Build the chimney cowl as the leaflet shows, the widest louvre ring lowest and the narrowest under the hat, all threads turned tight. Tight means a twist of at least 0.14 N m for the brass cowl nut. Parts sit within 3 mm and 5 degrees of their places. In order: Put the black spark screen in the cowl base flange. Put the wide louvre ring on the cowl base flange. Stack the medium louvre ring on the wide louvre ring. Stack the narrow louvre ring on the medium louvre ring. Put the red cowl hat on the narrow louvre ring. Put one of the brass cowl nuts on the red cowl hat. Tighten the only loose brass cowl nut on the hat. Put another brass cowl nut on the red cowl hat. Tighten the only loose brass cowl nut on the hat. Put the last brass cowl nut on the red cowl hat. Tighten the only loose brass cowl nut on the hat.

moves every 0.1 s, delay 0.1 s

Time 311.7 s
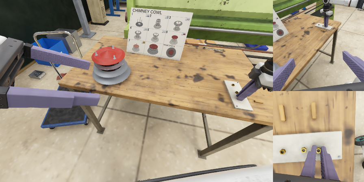C550 R633616336500600500458500409012e631554261 L474547297579552531541492409128e387576256

R499487500
R499481501500499500500
R496478502500497500500
R491478503500493500500
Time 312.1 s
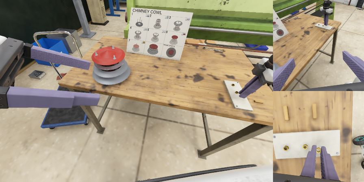C550 R632608337500600500460500408012e631552262 L474547297579552531541492409128e387576256

R485480506500489500500
R480483509500485501500
R477485511500483501500
R475485512501483500500
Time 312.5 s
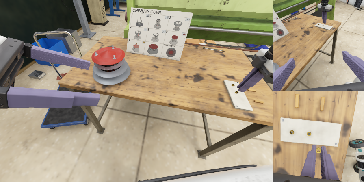C550 R624600340499600500480500402012e628553268 L474547297579552531541492409128e387576256

R473485514501483500500e491499517
R471485515501483500500e491493519
R471484516501483501500e491489519
R472485516501484501500e491487518
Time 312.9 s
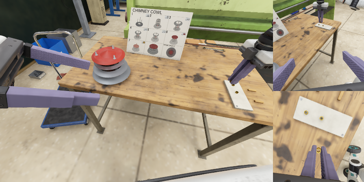C550 R611593347499600502507502400012e624550276 L474547297579552531541492409128e387576256

R476488514501487500500e491490516
R483491510501491500500e493494511
R490495505500495500500e496496506
hold
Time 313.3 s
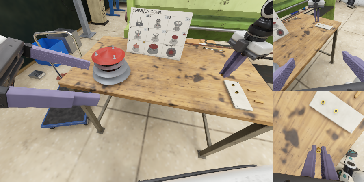C550 R603589351499600502522502402012e621547281 L474547297579552531541492409128e387576256

hold
hold
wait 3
R500501500
hold
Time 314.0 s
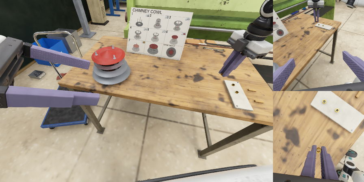C550 R603589351499600502522502402012e621547281 L474546297579552531541492409128e387576256

hold
hold
B502500504
B509500516
R500500501 B517500531
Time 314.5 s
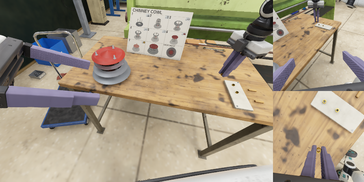C549 R603589351499600502522502402012e620547283 L474546297579552531541492409128e386576256

R499501503 L498501502 B525501546
R498501502 B530502557
R498500501 B534502565
B536502567
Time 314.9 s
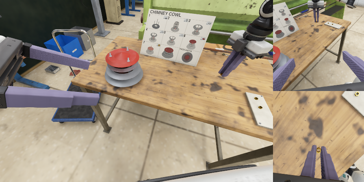C550 R603589352499600502522502402012e618547287 L473546297579552532541492409128e385576255

B534502565
B530502558
B525501548
B518501534
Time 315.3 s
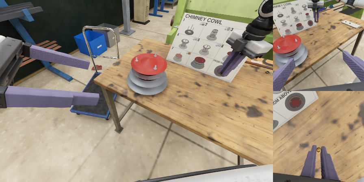C550 R603589352499600501522502402012e619547285 L473547297579552531541492409128e386576255

R501500499 B510501518
R502499498
hold
R501500499
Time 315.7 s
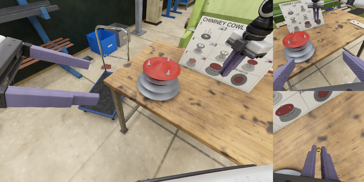C550 R603589351499600502522502402012e621547281 L473547297579552531541492409128e387576256

L501500501
hold
hold
hold
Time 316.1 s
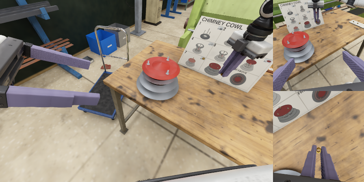C550 R603589351499600502522502402012e620547281 L474546297579552531541492409128e387576256

R495498502500498500500
R489495505500495500500e496496505
R480491510501490500500e492490512
R472487515501486500500e487487517
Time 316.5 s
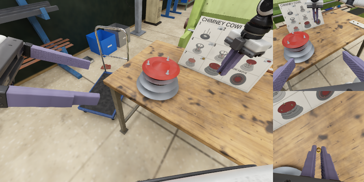C550 R598587354499600502530503405012e618545284 L474546297579552531541492409128e387576256

R465485518501484500500e481487522
R461484519501483500500e478485523
R459484519501483500500e475485523
R458484519501483499500e472483523
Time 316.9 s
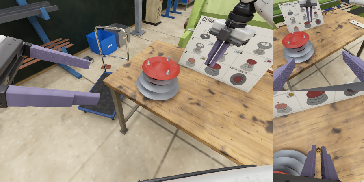C550 R582579362498600503553503415012e609538294 L474546297579552531541492409128e387575257

R457485519501482499500e470481521 Le500499498
R456486518501482500500e468484519
R456487515501483500500
R455488513501483499500
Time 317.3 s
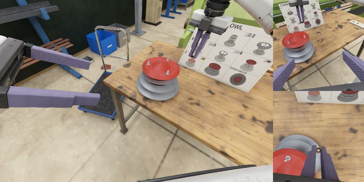C550 R562573369499600503574503433012e594531303 L474546297579552531541492409128e387576256

R454489511501483499500
R454491508500483500500
R455494504500482500500
R455495501500482499500
